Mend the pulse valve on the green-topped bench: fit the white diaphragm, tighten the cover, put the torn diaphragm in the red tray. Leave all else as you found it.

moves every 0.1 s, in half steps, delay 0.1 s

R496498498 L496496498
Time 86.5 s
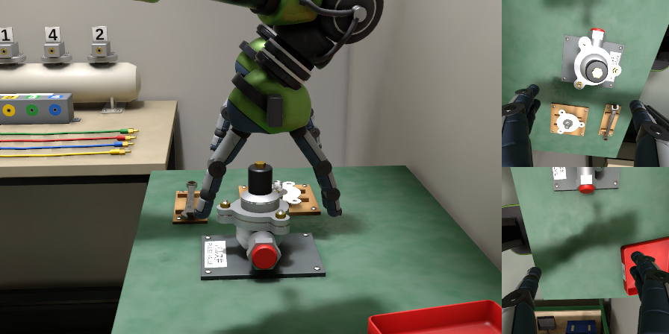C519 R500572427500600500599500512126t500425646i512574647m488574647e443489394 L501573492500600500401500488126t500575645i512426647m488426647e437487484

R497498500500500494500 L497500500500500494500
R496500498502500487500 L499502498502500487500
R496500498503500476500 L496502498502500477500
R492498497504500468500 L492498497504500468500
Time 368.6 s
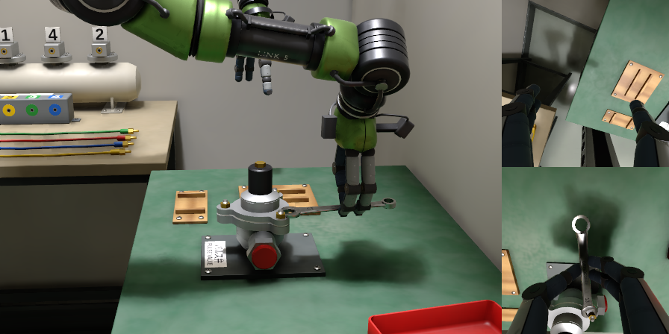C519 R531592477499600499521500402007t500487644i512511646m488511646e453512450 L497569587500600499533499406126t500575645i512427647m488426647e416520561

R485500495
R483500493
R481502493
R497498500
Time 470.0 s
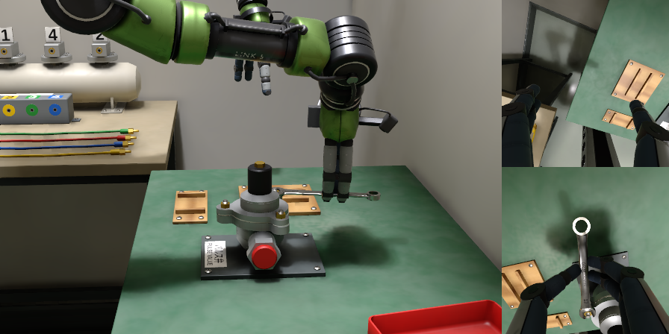C519 R527593492498600500494500400007t500486644i512511645m488510645e446514453 L496568586500600500532500405126t500575645i512427647m488426647e415520561

R501498502t500524488i500479490m500478489
R504496502
R511496501
R515494502
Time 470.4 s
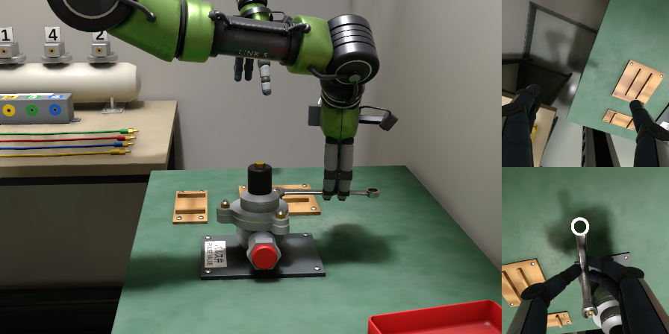C519 R528592493498600500496500400007t500486644i512510645m488510646e448514454 L496568587500600500532500405126t500575645i512427647m488426647e415520561

R524496503
R528494505
R528490505
R522484504
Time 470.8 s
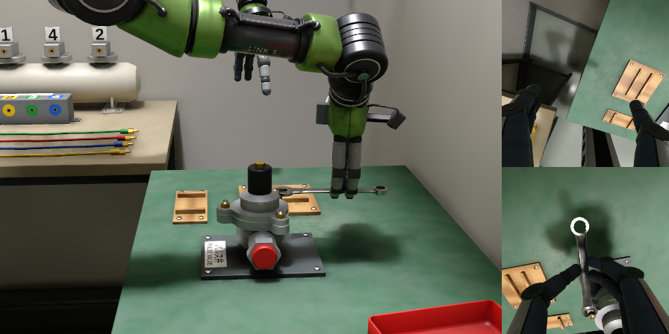C519 R532592494498600500496500400007t500486644i512510645m488510646e453511455 L496569587500600500532500405126t500575645i512427647m488426647e415520561

R515472502
R509466498500498500500
R520470483500492500500
R531482465500482500500
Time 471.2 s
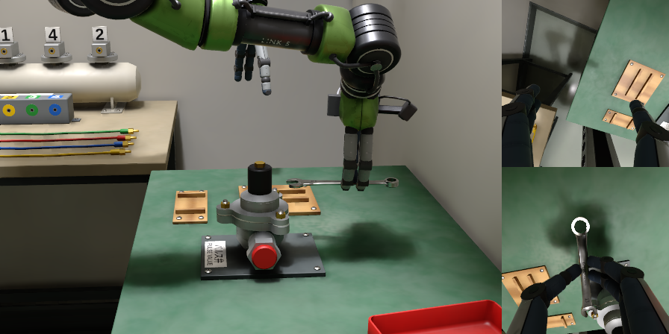C519 R535588494498600500497500400007t500486644i512510645m488510646e455510455 L496568587500600500532500405126t500575645i512427647m488426647e415520561

R523498438500468500500
R500512421500458500500
R478522429500464500500
R471526451500476500500
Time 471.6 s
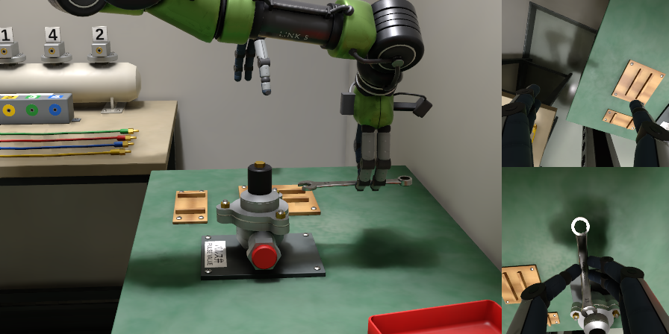C519 R538588484498600500515500401007t500486644i512510645m488510646e460508452 L497569587500600500532500405126t500575645i512427647m488426647e415520561

R476522476t500523489i500479489m500477488
R484518490
hold
hold
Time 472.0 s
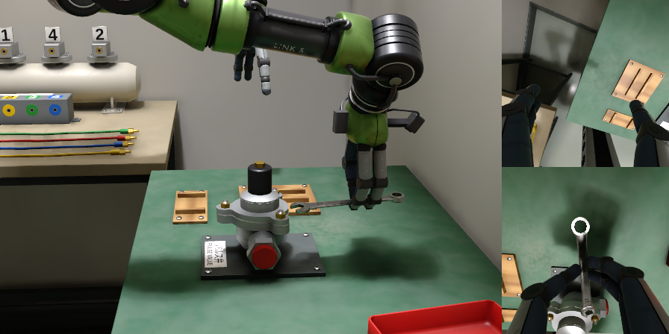C519 R535592480498600499522500402007t500486644i512510645m488510645e458509451 L496568587500600500532500405126t500575645i512427647m488426647e415520561

R499500498
hold
hold
hold
